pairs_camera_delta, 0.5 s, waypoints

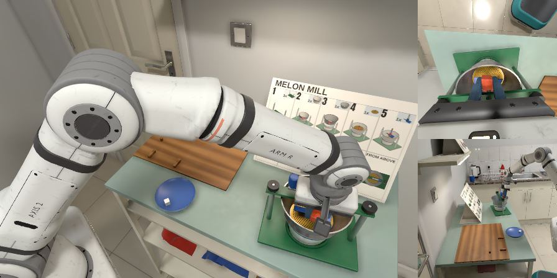R 250 177 587, 14 62 77, -93 -17 31, 22. Base. Camera 693, -8 -74 -66

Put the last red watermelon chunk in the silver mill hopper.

position x=+7 y=+31 z=+38 rotation rx=+0.0 ry=+0.0 rz=-0.1 grip=-2 | base forward=+0 left=+0 turn_left=+0.0
